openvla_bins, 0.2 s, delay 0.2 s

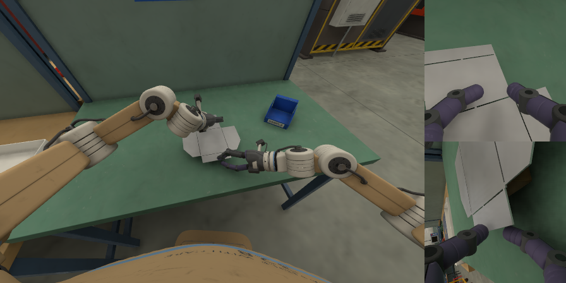R 38 69 509, -84 6 54, 43 69 58, 14, tips 0 -15 146, 0 16 146. L -2 -81 583, 30 -12 95, 94 -12 -31, 24, tips 0 20 146, 0 -20 146. Base. Head 3 50. Camera 477, 0 -64 -77

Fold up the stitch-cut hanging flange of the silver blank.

124 126 130 130 128 129 4 128 130 128 128 126 128 128 128 128 128 128 128 49 128 128 128 128 128 128 128 128 128 128 128
